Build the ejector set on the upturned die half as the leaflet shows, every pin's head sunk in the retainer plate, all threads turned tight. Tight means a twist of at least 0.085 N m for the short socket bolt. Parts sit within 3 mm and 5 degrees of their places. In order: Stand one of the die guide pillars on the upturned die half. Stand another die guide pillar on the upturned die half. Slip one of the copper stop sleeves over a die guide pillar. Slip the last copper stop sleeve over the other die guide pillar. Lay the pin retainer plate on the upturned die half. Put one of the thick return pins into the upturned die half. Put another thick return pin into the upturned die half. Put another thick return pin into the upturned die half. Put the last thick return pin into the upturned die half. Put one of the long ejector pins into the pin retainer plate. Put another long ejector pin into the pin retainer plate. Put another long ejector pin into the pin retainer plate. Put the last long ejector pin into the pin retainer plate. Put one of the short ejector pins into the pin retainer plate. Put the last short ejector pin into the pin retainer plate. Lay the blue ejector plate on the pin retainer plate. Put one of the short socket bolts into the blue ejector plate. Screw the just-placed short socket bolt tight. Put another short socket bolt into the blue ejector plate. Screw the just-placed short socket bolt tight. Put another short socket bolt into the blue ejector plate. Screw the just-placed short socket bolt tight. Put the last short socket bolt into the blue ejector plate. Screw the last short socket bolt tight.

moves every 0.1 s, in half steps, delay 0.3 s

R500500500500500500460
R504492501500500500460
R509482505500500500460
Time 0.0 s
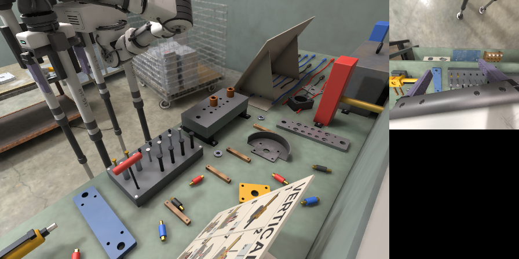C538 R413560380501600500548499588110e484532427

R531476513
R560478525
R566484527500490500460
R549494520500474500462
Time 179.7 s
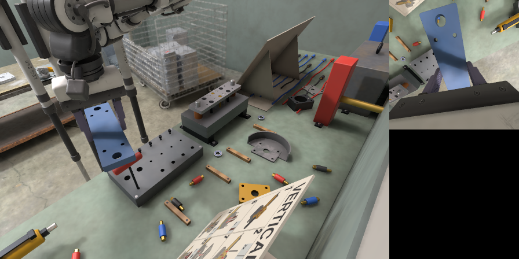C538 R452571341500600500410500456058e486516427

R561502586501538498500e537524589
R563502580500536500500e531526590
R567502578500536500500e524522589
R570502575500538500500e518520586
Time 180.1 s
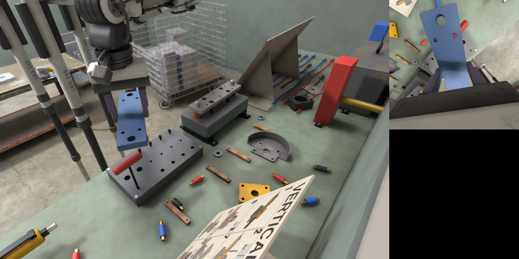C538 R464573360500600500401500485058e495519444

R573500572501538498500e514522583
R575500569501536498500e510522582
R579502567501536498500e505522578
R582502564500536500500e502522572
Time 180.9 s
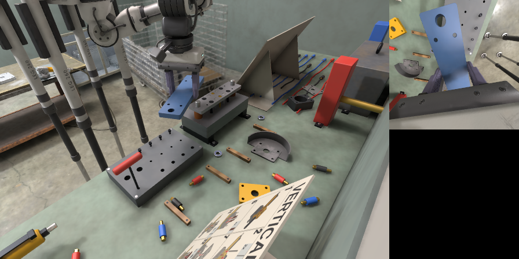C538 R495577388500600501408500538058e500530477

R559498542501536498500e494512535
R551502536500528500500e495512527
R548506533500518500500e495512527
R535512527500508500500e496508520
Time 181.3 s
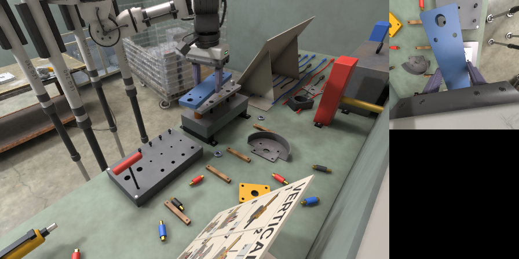C538 R510579399500600501421500562058e499534487

R518514516
R506506505
R502496501
hold
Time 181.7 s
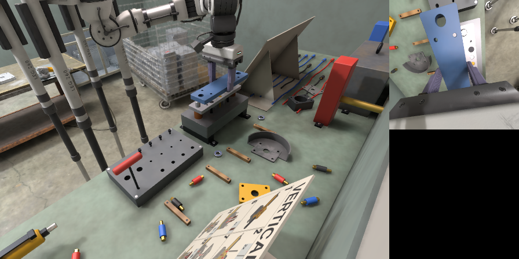C538 R517582404500600501427499568058e498537491

hold
hold
hold
R497488500
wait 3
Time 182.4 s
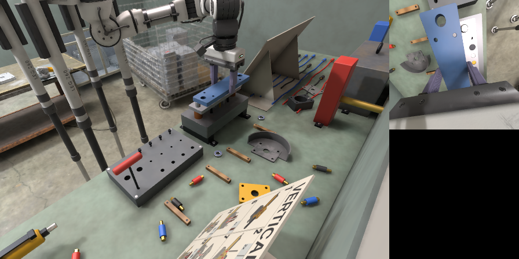C538 R517583405500600501427499568058e498537491

R494496513
R489500525
R486502532
R486500532
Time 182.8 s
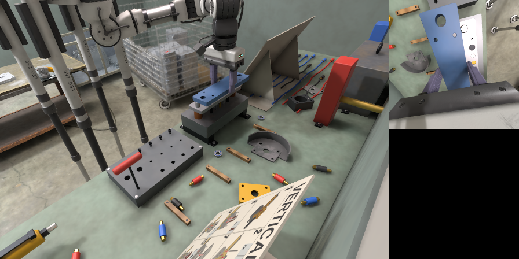C538 R517584406500600501427499568058e498537492

R487500531
R488500529
R490500521
R493498515
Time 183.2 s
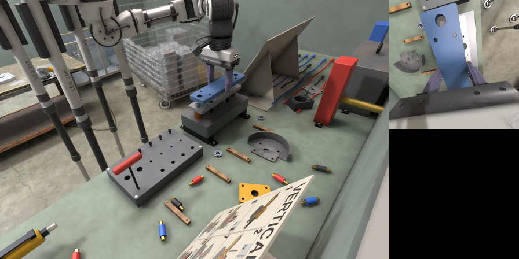C538 R514586412500600501427499568058e496538499

R496500507
R497502503
R499502502
R500500500
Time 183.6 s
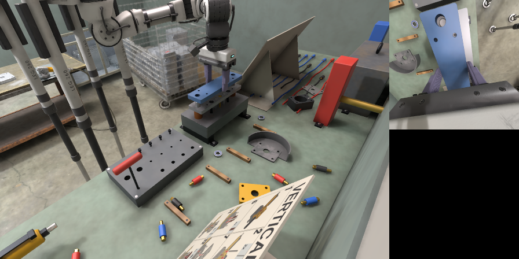C538 R513588415500600501427499568058e494539502

R500502500
R500504500
R499510502
R499512502
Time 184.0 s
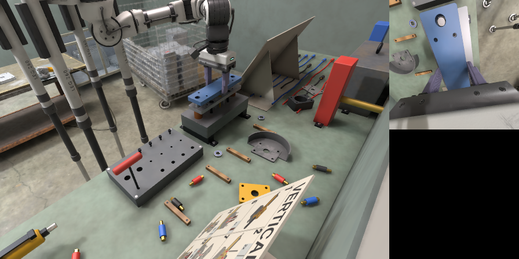C538 R513590415500600501427499568058e494540502

R497508500
R500502500
hold
hold
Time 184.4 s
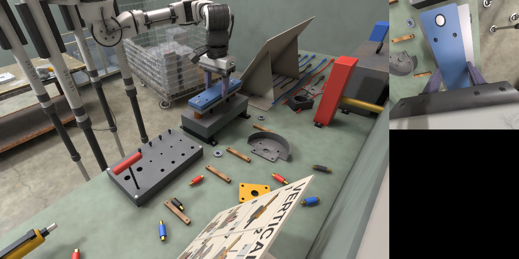C538 R513594415500600501427499568058e494542502

R499490502
hold
hold
hold
R500500500500500500512
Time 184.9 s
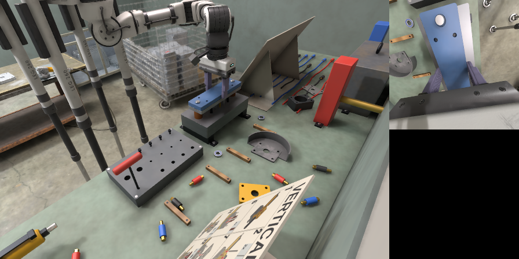C538 R513594415500600501427499568058e494542502

hold
hold
hold
hold
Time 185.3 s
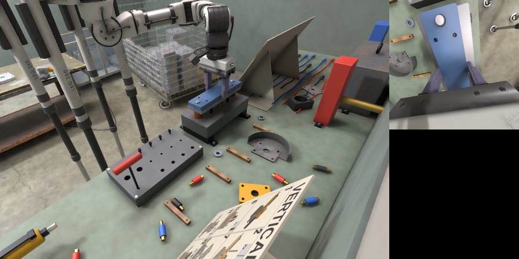C538 R513594415500600501427499568060e494542502

hold
hold
hold
hold
hold
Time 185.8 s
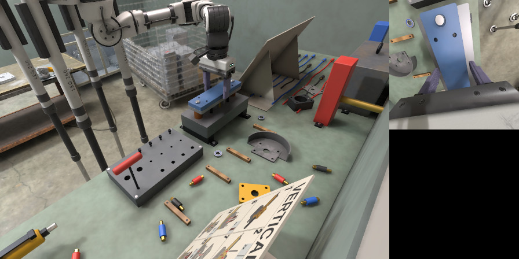C538 R513594415500600501427499568070e494542502

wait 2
R500490500
R498478499
R482460487
R461450475500498500460
R451462469500488500460
R451484469500476500460
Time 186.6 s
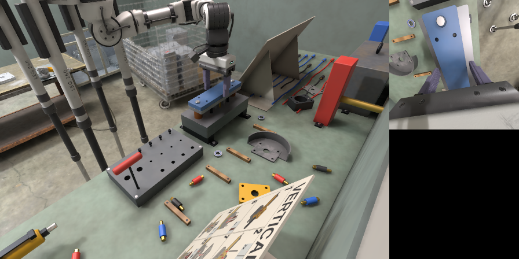C538 R511588413500600501427499568070e495540502

R452498467500466500500
R451504469500464500500
R446506465500462500462
R445510463500462500500
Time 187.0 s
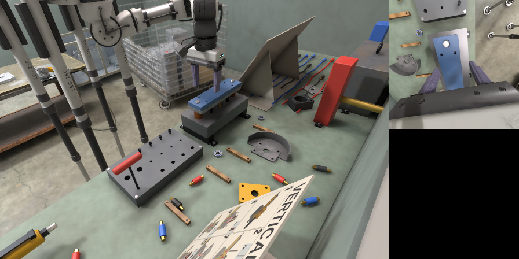C538 R502584408501600501417500556059e496536496

R446510465498462499500
R449512467497464500500
R455512472499462502500
R456516471500464500500e509500465
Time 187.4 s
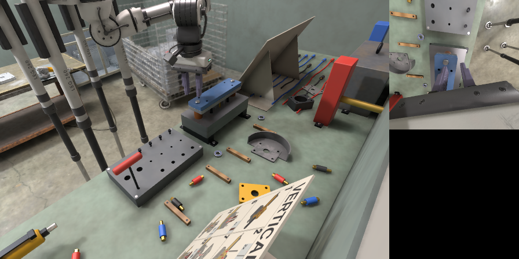C538 R491586400501600501406501533021e498533490

R452528467500472500500e511510457
R446542465500480500500
R451560469
R461570475
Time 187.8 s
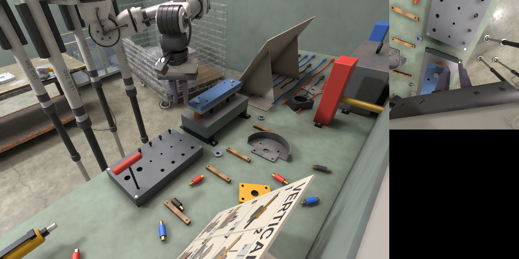C538 R480591393501600501400501508021e500533482

R477560483
R491540492
R500518500
hold
